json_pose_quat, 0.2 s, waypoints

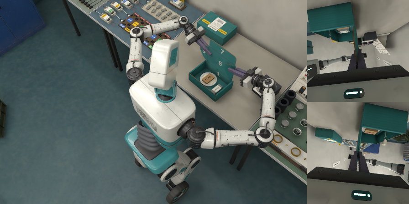R 531 -35 171, -2 94 -34, -100 -2 0, 6. L 531 135 170, 1 -94 -34, 100 1 0, 2. Base. Camera -377 -614 1556, 27 44 -86, 77 -63 -9
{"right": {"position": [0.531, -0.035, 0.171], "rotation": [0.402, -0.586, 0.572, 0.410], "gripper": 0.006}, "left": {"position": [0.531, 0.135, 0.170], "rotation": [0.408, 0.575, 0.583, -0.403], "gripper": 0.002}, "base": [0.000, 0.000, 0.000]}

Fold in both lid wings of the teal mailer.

{"right": {"position": [0.532, -0.035, 0.171], "rotation": [0.403, -0.583, 0.576, 0.408], "gripper": 0.000}, "left": {"rotation": [0.409, 0.575, 0.583, -0.403], "gripper": 0.042}}
